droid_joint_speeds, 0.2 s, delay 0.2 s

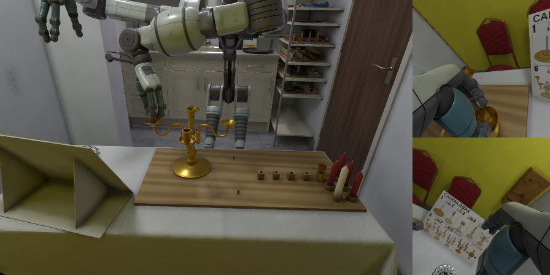R joints 33 97 14 114 89 -73 26, 604 -509 486, 0 0 -100, 100 0 0, 119, tips 21 -14 152, 30 130 154, 6 130 155. L joints 123 -5 -103 91 74 -107 140, 639 -219 238, 0 3 -100, -68 -73 -2, 30, tips 22 -33 153, 34 -84 154, 9 -84 155. Torso joints 454. Base. Camera 1419 96 565, -88 -14 -46, -16 99 1

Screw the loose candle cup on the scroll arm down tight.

[0.00, -0.01, -0.01, 0.00, -0.01, 0.00, 0.00, 0.00, 0.000, 0.000, 0.000, 0.000, 0.000, 0.000, 0.000, 0.000, 0.000, -0.11, 0.08, 0.09, 0.13, -0.30, 0.02, -0.36, 0.83, 0.001, -0.006, 0.000, 0.000, 0.007, 0.000, 0.000, 0.011, 0.000, 0.004, 0.000, 0.000, 0.00]
